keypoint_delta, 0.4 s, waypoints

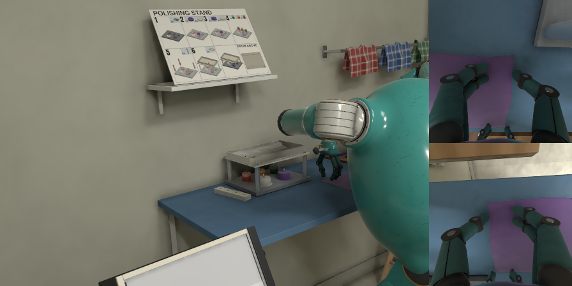R 605 534 1772, -1 100 1, 54 1 -84, 40, tips 0 -29 145, 12 28 147, -12 28 147. L 436 530 1668, 0 100 1, -51 -1 86, 40, tips 0 29 146, 12 -28 146, -12 -28 147. Base. Camera 558, -2 21 98, 100 7 0

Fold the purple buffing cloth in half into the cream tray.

R500507500497499503502499495t500500500i500499500m500500500 L500507500497500504502500497t500500500i500500500m500500500 B500500500
